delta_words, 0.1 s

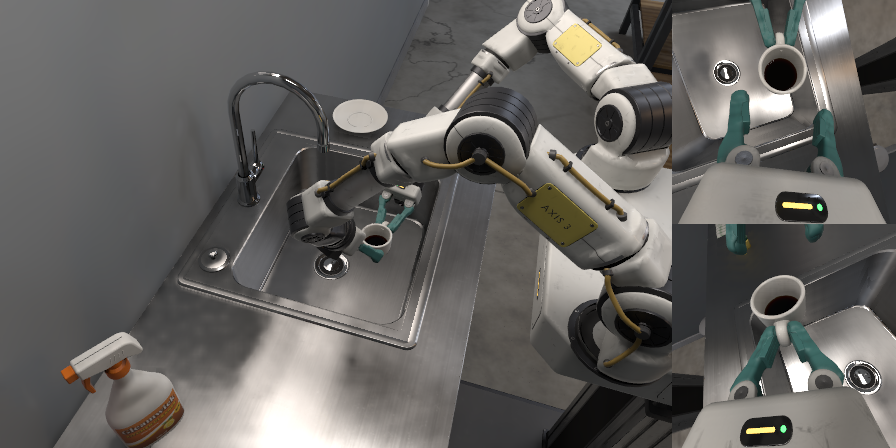R 102 799 712, -44 44 -79, -87 2 49, 7. L 45 755 629, 44 80 41, 68 0 -73, 72. Camera 903, 0 75 67, 100 0 0

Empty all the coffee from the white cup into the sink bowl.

R left 7 down 7 away 13 tipnear 1 cw 8 tipright 2 close 7 L left 20 up 3 near 22 ccw 5
